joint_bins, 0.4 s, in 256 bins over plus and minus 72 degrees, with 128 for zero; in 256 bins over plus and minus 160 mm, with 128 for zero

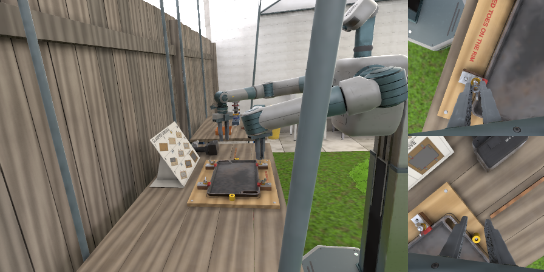R joints 77 48 -80 86 -99 90 83, 665 -363 933, 0 0 -100, -71 -70 0, 35. L joints 74 -10 -95 89 74 -88 40, 450 -206 868, 0 0 -100, 86 51 0, 16. Torso joints 752. Base. Camera 488 1111 1372, 20 -94 -27, -98 -18 -8

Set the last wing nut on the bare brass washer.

128 128 128 128 128 128 128 70 127 128 127 127 127 129 128 18 128 128 128 128
